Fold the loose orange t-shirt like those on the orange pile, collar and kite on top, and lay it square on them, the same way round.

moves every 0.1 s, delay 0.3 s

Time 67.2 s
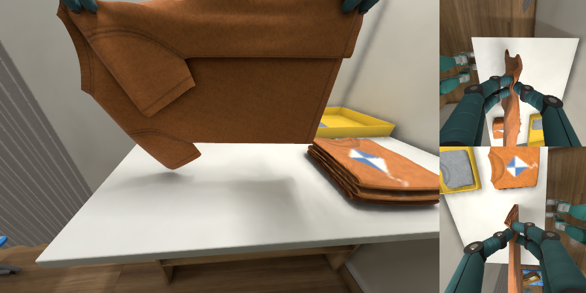C530 R549482318500599514500514401000t500494643i512507645m488507645e608438267 L455482318500599514499486599000t500508643i512492645m488490646e396429263 E500530

R500496486 L500496487
R501497488 L500497489
R501498492 L500498492
R500499495 L500499494
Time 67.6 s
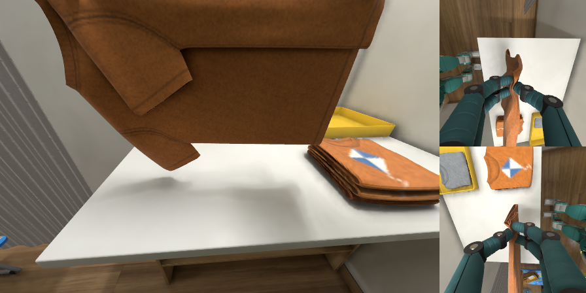C530 R549479312500599514500514401000t500494643i512507645m488507645e610437264 L455479311501599514499486599000t500508643i512492645m488490646e394427260 E500530

hold
hold
hold
hold
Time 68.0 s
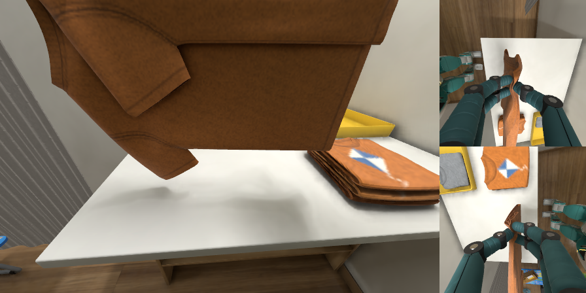C530 R549478308500599514500514401000t500494643i512507645m488507645e612436263 L455479308501599514499486599000t500508643i512492645m488490646e393427259 E500530

hold
R500502512 L499502512
R500506525501500500500 L499506525501500500500
R500514534e490506512 L499514534e512505514
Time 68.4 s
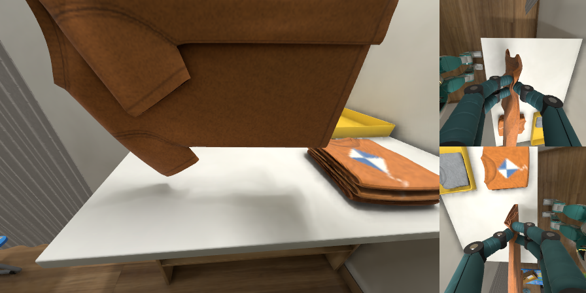C530 R549478308500599514500514401000t500494643i512507645m488507645e612436263 L455479308501599514499486599000t500508643i512492645m488490646e393427259 E500530

R500519537501500500500e488507513 L500518538
R500523538502500500500 L500523538502500500500
R500527537 L500527537
R499530535502500500500 L499530536502500500500
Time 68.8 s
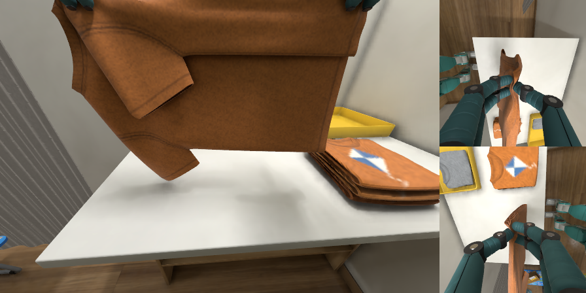C530 R549482319500599514500514401000t500494643i512507645m488507645e609438266 L455483319500599514499486599000t500508643i512492645m488490646e396428263 E500530

R500533534 L499532535
R500534531502500500500 L500534531502500500500
R500534528 L500534528502500500500
R499533525502500500500 L499533524503500500500
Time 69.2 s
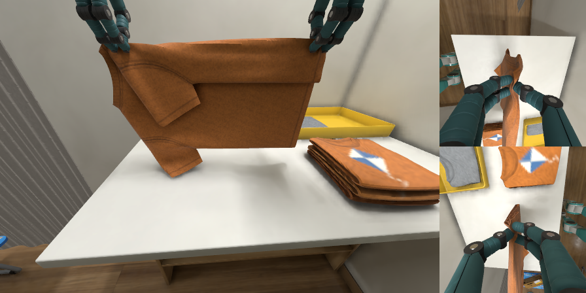C530 R549495335500599516501516401000t500494643i512507645m488507645e603444273 L455495335501599516499484599000t500508643i512492645m488490646e402435271 E500530

R500532522502500500500e490514508 L500532521
R500529517502500500500 L500529518502500500500
R500525514502500500500 L500525515
R500520511 L500519511502500500500
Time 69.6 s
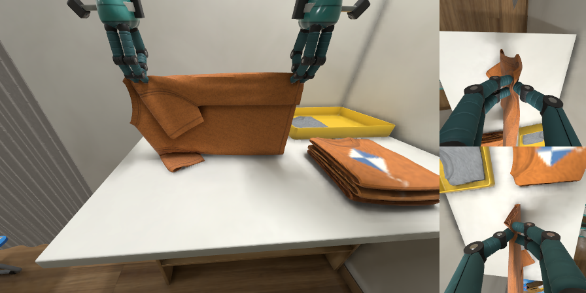C530 R549509347500598518501518402000t500494643i512507645m488507645e597453279 L455510346501598518499482598000t500508643i512492645m488490646e407443277 E500530

R500515508502500500500 L500515507
R500508504 L499508503
L499503501
hold
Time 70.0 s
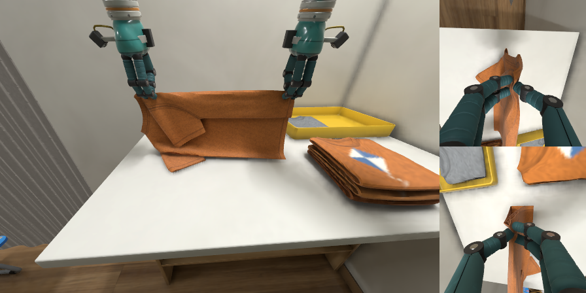C530 R549519353500598520501520402000t500494643i512507645m488507645e593458281 L455520352501598520499480598000t500508643i512492645m488490646e411450281 E500530

L500500500
hold
hold
R500500500
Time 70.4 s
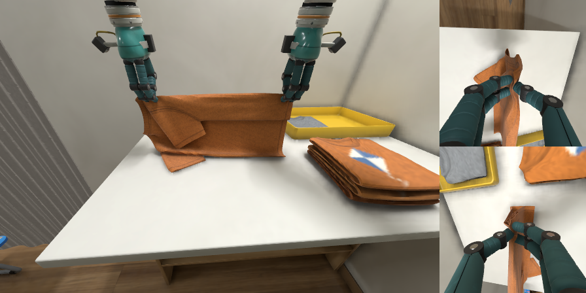C530 R549521354500598521501521402000t500494643i512507645m488507645e593459282 L455521353501598520499480598000t500508643i512492645m488490646e411451281 E500530

R500500501 L500500502501500501500
R500500504501500500500 L500500504
R500500507502500500500 L500500507502500500500
R500500509503500500500 L500500509503500500500
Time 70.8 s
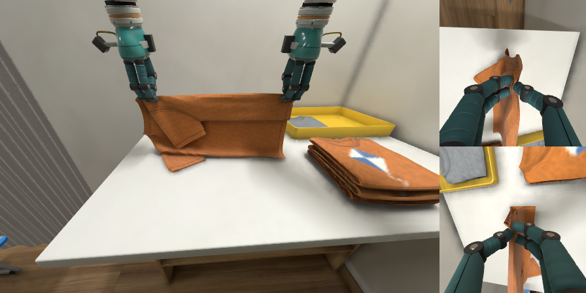C530 R549521354500598521501521402000t500494643i512507645m488507645e593459282 L455521353500598520499480598000t500508643i512492645m488490646e411451281 E500530

R500500512504500500500 L499500512504500500500
R499500515504500500500 L500500514505500500500
R500500516505500500500 L500500516505500500500
R500500516505501500500 L500500516505500500500
